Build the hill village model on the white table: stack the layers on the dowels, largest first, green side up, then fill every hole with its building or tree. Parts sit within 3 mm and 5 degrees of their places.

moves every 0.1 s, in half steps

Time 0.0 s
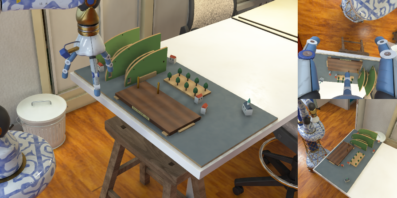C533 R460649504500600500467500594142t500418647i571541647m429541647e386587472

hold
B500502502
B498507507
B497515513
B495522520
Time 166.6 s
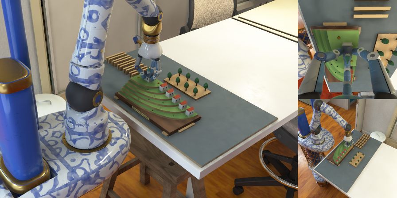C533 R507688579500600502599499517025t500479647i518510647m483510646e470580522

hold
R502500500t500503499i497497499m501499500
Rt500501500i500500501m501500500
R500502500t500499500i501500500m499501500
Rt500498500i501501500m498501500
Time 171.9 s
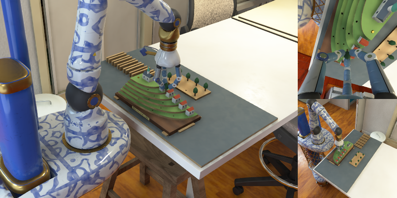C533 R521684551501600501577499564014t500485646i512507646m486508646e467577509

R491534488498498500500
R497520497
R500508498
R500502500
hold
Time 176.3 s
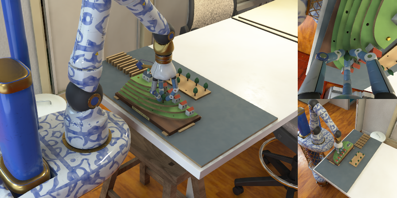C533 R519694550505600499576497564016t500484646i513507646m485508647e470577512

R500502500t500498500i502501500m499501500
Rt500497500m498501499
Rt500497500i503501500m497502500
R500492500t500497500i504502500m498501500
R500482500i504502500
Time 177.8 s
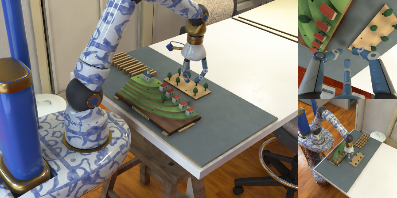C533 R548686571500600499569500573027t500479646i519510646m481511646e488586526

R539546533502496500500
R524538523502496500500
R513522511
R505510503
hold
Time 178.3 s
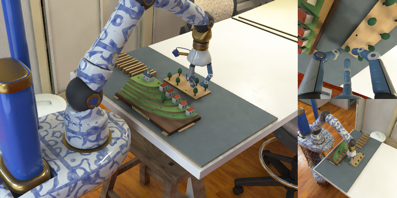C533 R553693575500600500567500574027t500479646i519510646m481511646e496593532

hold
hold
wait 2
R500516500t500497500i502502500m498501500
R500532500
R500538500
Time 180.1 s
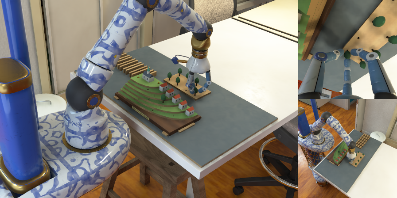C533 R553700576501600500567500574019t500482646i515509647m485509646e498595533

Rt500504500i496498500m504498500
Rt500504500i496498500m504498500
Rt500501500i498499499m501499499
Rt500502498i496497497m504497497
R500490500t500502498
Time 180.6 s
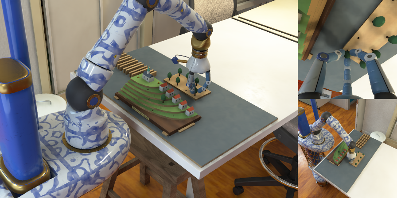C533 R553700576501600500567500574015t500484647i513508647m487508646e498595533

R500470498m504498498
R495448495i497499499
R487430489m503499499
R474424480500498500500
R459424467500496500500
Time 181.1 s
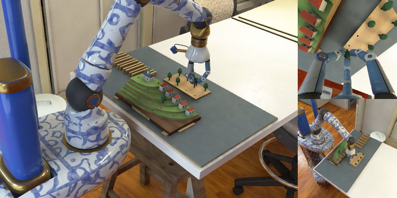C533 R550686573501600501567499574014t500484646i513508646m487508646e491589528

R443434455500494500500
R432452445498494500500
R425472439499494502500
R420488438499492502500
R420500436499492502500
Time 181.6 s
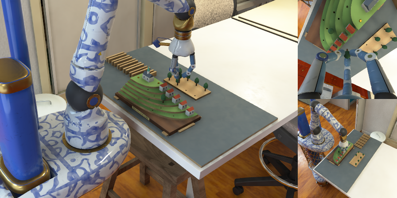C533 R532675559502600501562498578014t500484646i513508646m487508646e473578513

R420510436499494502500
R425524439499494502500
R430540444499494502500
R443552455499494502500
R464558470i497497498m503498498
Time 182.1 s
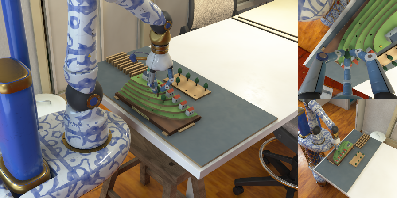C533 R513683545501600501558499582014t500484646i513508646m487508646e460575502

R482552484
R492538494
R495524497
R498512499
R500504500
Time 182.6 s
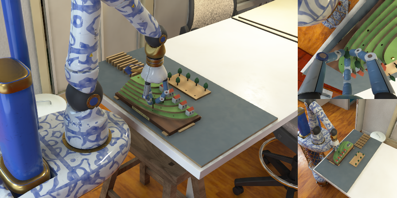C533 R510693542501600501557499582014t500484646i513507646m487508646e462576504

hold
hold
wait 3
R500502500499500502500
R500504502497500505500
R500506502497500505500
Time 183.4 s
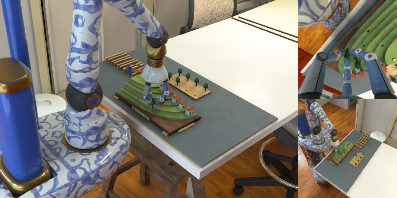C533 R510693543498600499557502582014t500484646i513507646m487508646e464576506

R500508502499500504500
R502508500
R504508499i496499498m502498499
R502508500
R498506500
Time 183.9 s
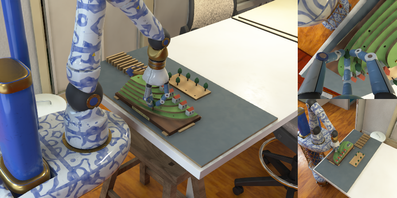C533 R510696543497600499557503582014t500484646i512507646m487507646e466576507

R498506500
R500506500
hold
Ri498498499m503498499
hold
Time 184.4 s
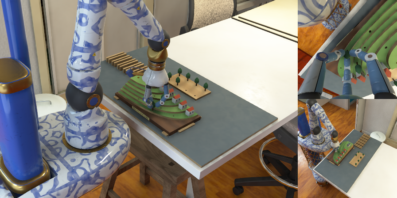C533 R510696543497600499557503582014t500484646i512507646m486507646e467577508

hold
R500502500t500501499i499499499m502499499
Rt500501500i499500500m500500499
Rt500499500i501501500m499501500
Rt500498500i501501500m498501500
Rt500497500i502501500m498501500
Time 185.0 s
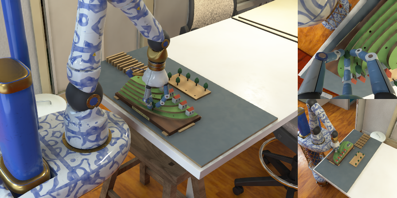C533 R510697543497600499557503582017t500483646i514508646m485508646e467577508

Rt500497500i503502500m497501500
R500492500t500491500i508505500m492504500
R500482502i508505500m493505500
R502462508
R505446519500498500500i504502501m497502501
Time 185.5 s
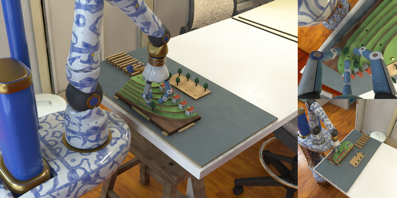C533 R511691544497600499557502582036t500473646i522513646m478513646e465576506

R511438543500496500500t500499501
R519438565500496500500
R524450585500496500500
R526464594500494498500
R528480602501494498500
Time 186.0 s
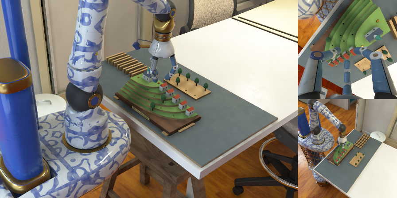C533 R517678564498600498553502585038t500473647i523514647m477513647e468577511

R529490604501494498500
R529500604502494500500
R530510604503494497500
R528522602503494497500
R527534598503492497500
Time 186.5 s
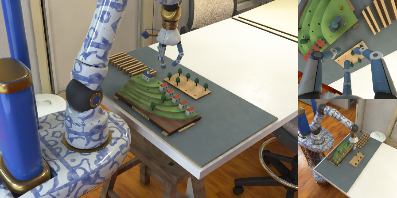C533 R525680591499600499549501587038t500473647i523514647m477513647e481584528

R524548585
R519556567503496497500
R511552545
R506542525
R502526510502498500500
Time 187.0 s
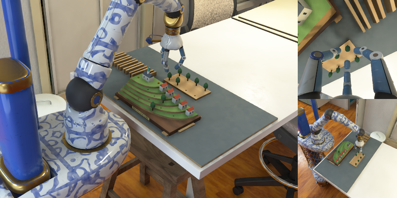C533 R529692604501600500546500589038t500473647i523514647m477513647e489595542

R501512504
hold
hold
hold
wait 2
R501516498t500506500i495497500m505498500
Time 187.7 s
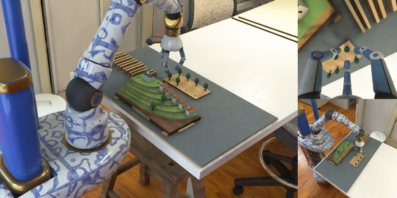C533 R529693605501600500546499589038t500473647i523514647m477513647e489595542

R501532498
R501536498t500506500i495497500m505497500
R500532498t500506500i495497500m505497500
R500518500t500506500i495497500m505497500
R500506500t500506500i495497500m505497500
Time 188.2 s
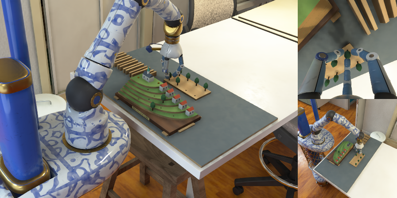C533 R529700604501600500546499589020t500483647i516509647m484509647e491597544

Rt500506500i495497500m505497500
Rt500506500i495497500m505497500
Rt500502499i498498499m502499499
R500496500t500504497i494496496m505497496
R500480500
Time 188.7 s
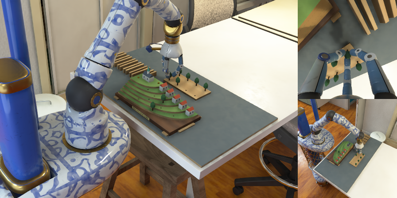C533 R529700604501600500546499589014t500486647i513508647m487508647e491597544

R499458496i495497497m505497497
R498438490
R498424482
R496416466498498500500
R491416449498496500500
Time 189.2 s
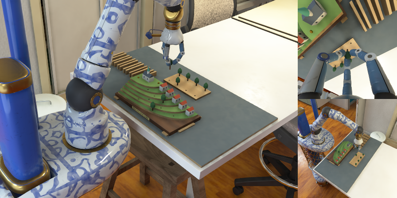C533 R528681599501600500545499589014t500486646i513508647m487508646e486590537

R489430431498496500500
R487446417500494500500
R484466405498494500500
R483480399498494500500
R483492399499494502500
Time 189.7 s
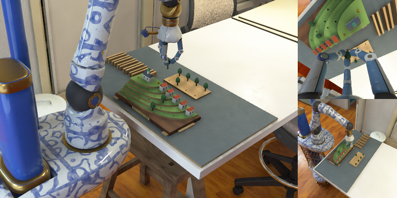C533 R523671575502600501540498592014t500486646i513508647m487508646e475580519

R484502397499494502500
R484514397498494500500
R483524401498494500500
R486540411496494501500
R489556424
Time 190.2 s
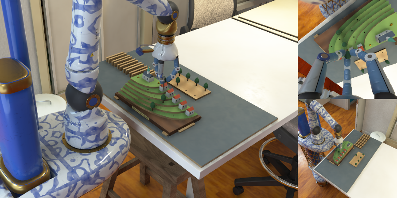C533 R519678550501600500535499594014t500486646i513508647m487508646e463576506

R491564447498498500500
R494560468
R498546484
R499532494
R500516498500498500500
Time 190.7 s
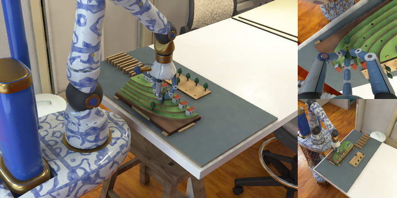C533 R518690544501600500534500594014t500486646i513508647m487508646e466576507

R500506500
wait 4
R500500500
hold
Rt500503499m504498499
hold
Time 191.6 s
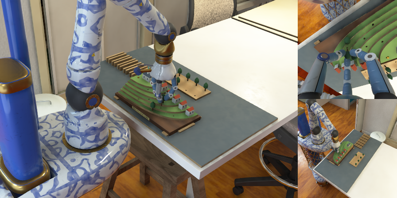C533 R518691544501600500533500594014t500486646i513508647m486508646e467576507

hold
R500502498502500501500
R498506499
R498508499502500501500
R500508498502500501500
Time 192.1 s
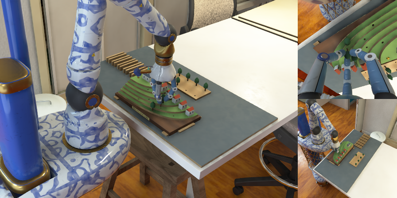C533 R517692544500600502533498594014t500486647i513508647m486508647e467576507

R501508498
R502508500
R502506501
R500506500
R500508500
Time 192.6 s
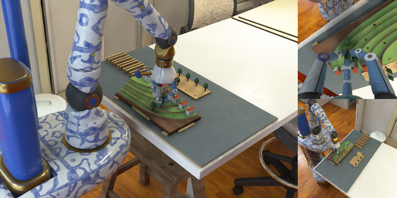C533 R518693544500600502534498594014t500486647i513508647m486508647e468577508

R500510500
hold
hold
hold
R498492500501500498500
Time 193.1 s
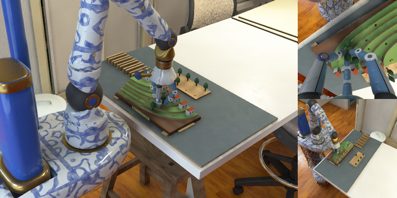C533 R518695544499600502534498594014t500486647i513508647m486508647e469577508

R498484500500500494500
R498486499502500491500
R498492500502500491500
R500496500
R500496500500500498500
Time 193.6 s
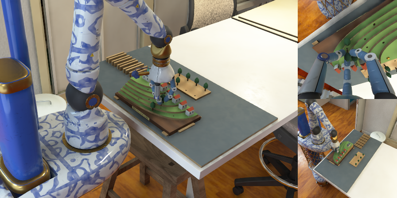C533 R517692544506600504533495594014t500486647i513508647m486508647e465576506

hold
hold
Ri495499498m505497497
hold
hold
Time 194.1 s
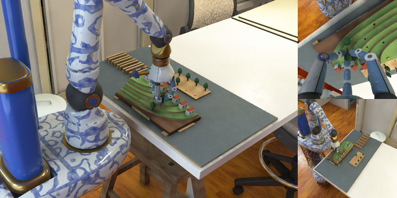C533 R517692544506600503533495594014t500486647i513508647m486508647e464576505

R500504500501500498500
R498510500
R498510499
R500508500
R502508500
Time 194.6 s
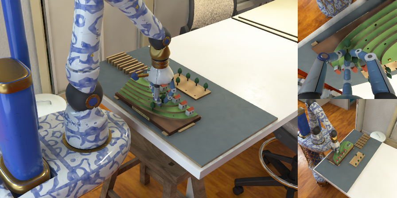C533 R517694544507600504533494594014t500486647i513508647m486508647e465576506

R502508501
R502506500
R500504500501500498500
R500504500
R500502500500500500500
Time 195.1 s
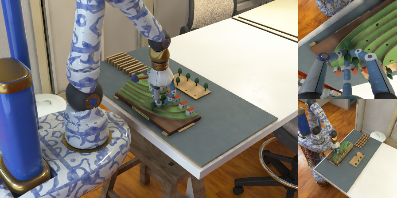C533 R517695544508600505533493594014t500486647i513508647m486508647e466576507

Ri496497498m506498497
hold
hold
R500502500t500502499i498499499m503499499
R500506500t500501500i500501500m499500500
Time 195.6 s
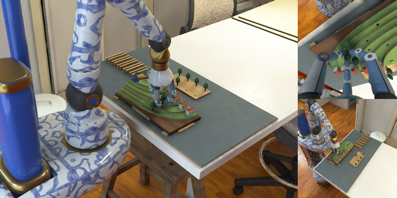C533 R517696544507600504533494594014t500486647i513508647m486508646e466576507

Rt500499500i500501500
R500504500t500498500i501501500m498500500
Rt500497500i502501500m498501500
R500498500t500497500i503502500m497501500
R500490500t500491500i507504500m493504500
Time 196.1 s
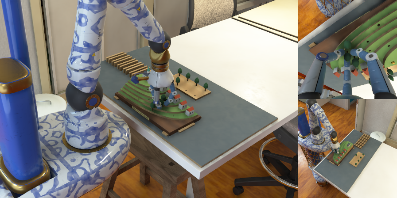C533 R517697544507600504533494594020t500483647i515509647m483509647e467576507

R500482500t500490500i508504500m493505500
R501466504
R506452515500502500500m497502500
R514446538499506502500
R524448562499508502500
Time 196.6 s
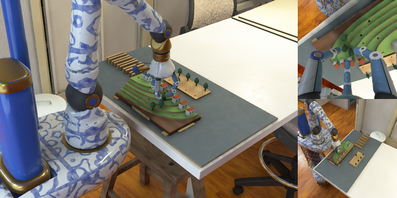C533 R519687547507600504535494593038t500473647i523513647m477513647e463576505

R531464583499510502500
R534482594499510504500
R536498600499512504500
R538508600501512504500
R535518598500512502500
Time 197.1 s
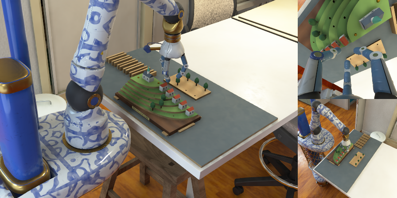C533 R528682571504600501545497589038t500473647i523513647m476513647e477580519

R534526594500512502500
R532532587500510502500
R527536574500508502500
R520534553500506502500
R513530536502504500500
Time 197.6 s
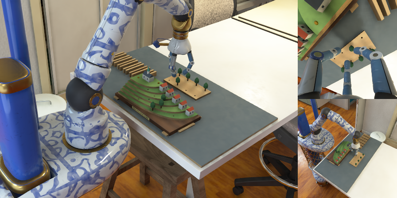C533 R536690592501600499552500585038t500473647i523513647m476513647e490591536

R508518516
R503508505502502500500
R500502502
hold
hold
hold
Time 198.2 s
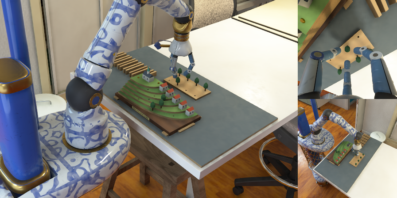C533 R537693595501600500553499585038t500473647i523513647m476513647e491593538

hold
R500516500t500506500i495497500m505497500
R498532500
R499538502t500506500i495497500
R500532502t500506500i495497500m505497500
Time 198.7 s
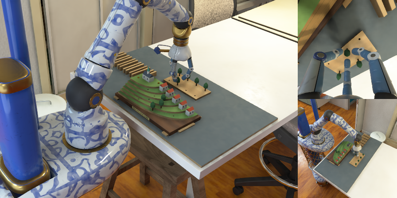C533 R537699595501600500553499585027t500479647i518511647m481511647e493595539

R500518500t500506500i495497500m505497500
Rt500506500i495497500m505497500
Rt500506500i495497500m505497500
Rt500506500i495497500m505497500
Rt500502499i497498499m502499499
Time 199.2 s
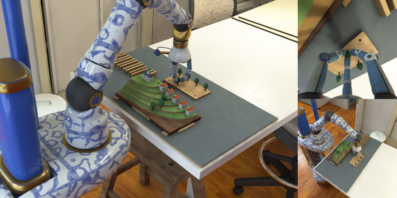C533 R537700595501600500553499585014t500486648i513508648m486508648e493596540

R500496498t500504497i494497496m505497496
R501478496
R500456492i495497497m505497497
R497436472500502500500m505498498
R494428450498506500500
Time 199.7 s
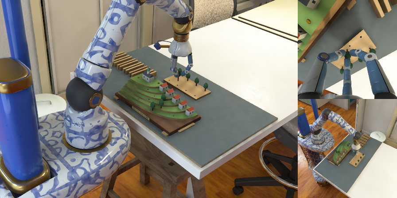C533 R536690591501600501554499584014t500486646i513508647m486508646e490592536

R491436424498508500500
R490450405498510500500
R489466393500512500500
R488482389500512502500
R486494388499512502500
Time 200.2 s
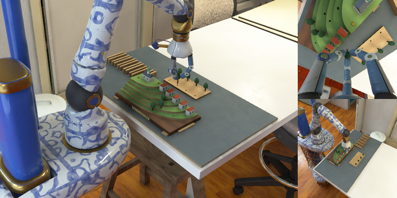C533 R533680565501600501562498578014t500486646i513508647m486508646e479581519

R486504386496512501500
R488514388498512500500
R489524393499512502500
R489536410499510502500
R491544432498506500500
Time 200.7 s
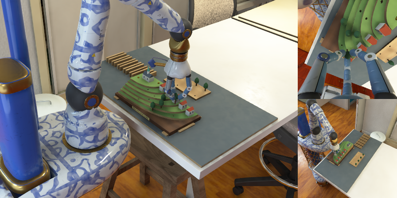C533 R529687538501600501570499572014t500486646i513508647m486508646e470577508

R496542462498504500500
R500532484
R501518496
R500508498
hold
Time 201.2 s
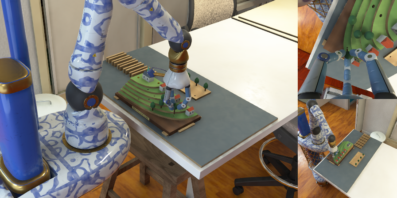C533 R529693535500600500570499571014t500486646i513508647m486508646e473577508

hold
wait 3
R498502499501500498500
R496506499505500497500
R498506499508500498500
R500506498
